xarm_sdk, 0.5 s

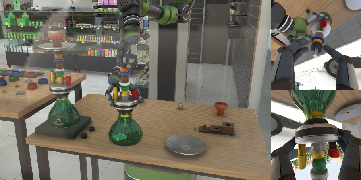R 682 -40 876, 64 45 -62, -58 82 0, 94, tips 0 -53 145, 12 58 146, -12 57 146. L 677 -35 1039, 3 -22 -97, 71 69 -14, 40, tips 0 30 145, 12 -28 147, -12 -28 146. Base. Camera 1701 315 1277, -91 -27 -31, -29 96 0
right.set_servo_cartesian([682.3, -39.7, 875.5, 179.9, 51.8, -144.8])
right.set_gripper_position(633)
right.move_thumb(0.0, -53.3, 145.1)
right.move_index(11.5, 58.0, 146.1)
right.move_middle(-11.5, 57.3, 146.0)
left.set_servo_cartesian([677.3, -35.3, 1038.8, -172.0, 10.2, 135.2])
left.set_gripper_position(271)
left.move_thumb(0.0, 29.5, 145.4)
left.move_index(11.5, -27.8, 146.7)
left.move_middle(-11.5, -27.9, 146.4)
base.move(0.0, 0.0, 0.0)

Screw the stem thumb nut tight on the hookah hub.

right.set_servo_cartesian([681.4, -39.4, 876.4, 180.1, 51.9, -144.8])
right.set_gripper_position(533)
right.move_thumb(0.0, -18.1, 141.8)
right.move_index(11.5, 27.8, 145.4)
right.move_middle(-11.5, 27.7, 144.8)
left.set_servo_cartesian([681.6, -35.0, 1038.3, -172.0, 10.0, 134.5])
left.set_gripper_position(153)
left.move_thumb(0.0, 21.1, 145.3)
left.move_index(11.5, -18.3, 146.7)
left.move_middle(-11.5, -19.7, 146.4)
